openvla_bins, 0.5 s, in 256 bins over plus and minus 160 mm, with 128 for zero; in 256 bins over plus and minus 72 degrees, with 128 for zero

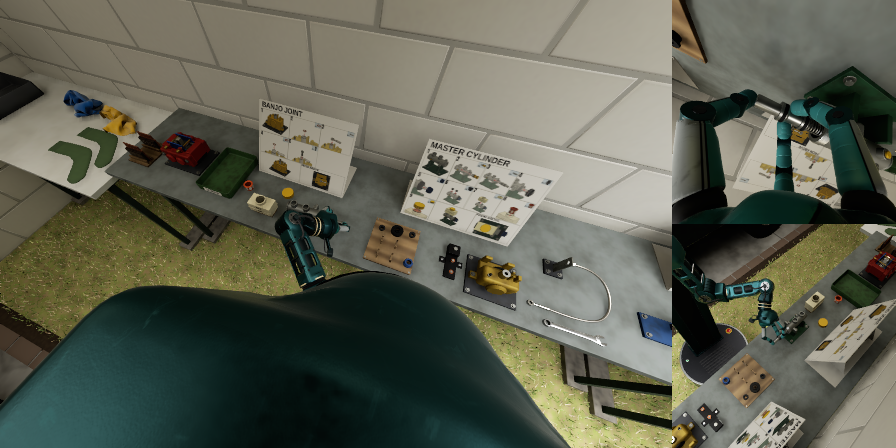R -12 -13 837, 23 -15 96, -93 -32 17, 35, tips 0 -43 152, 15 9 152, -14 8 152. Base. Camera 801, 0 -49 -87

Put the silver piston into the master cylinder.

119 125 130 128 128 128 35 128 128 128 127 128 128 128 128 128 128 128 128
